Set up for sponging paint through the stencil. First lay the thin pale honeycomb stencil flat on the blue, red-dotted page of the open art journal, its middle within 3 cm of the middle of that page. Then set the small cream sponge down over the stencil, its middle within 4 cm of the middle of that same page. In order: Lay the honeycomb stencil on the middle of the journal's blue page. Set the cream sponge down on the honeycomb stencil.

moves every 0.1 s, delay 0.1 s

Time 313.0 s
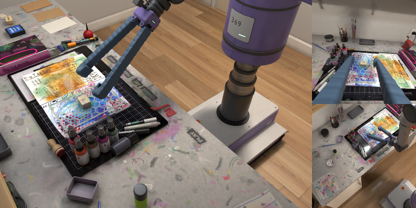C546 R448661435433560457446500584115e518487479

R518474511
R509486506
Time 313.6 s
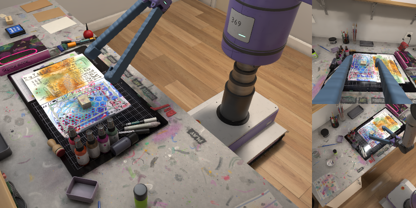C546 R454652438433560457446500584129e522480482

hold
hold
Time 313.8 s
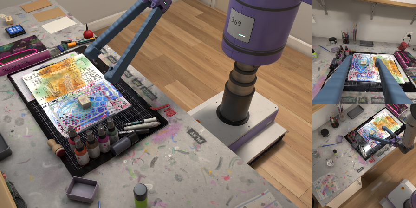C546 R454652438433560457446500584129e522480482

hold
hold
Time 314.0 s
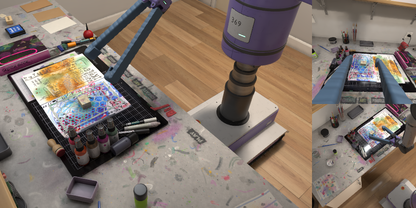C546 R454652438433560457446500584129e522480482

hold
hold
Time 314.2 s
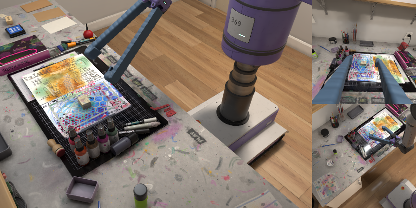C546 R454652438433560457446500584129e522480482

hold
hold
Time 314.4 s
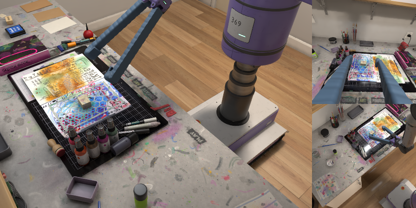C546 R454652438433560457446500584129e522480482

done
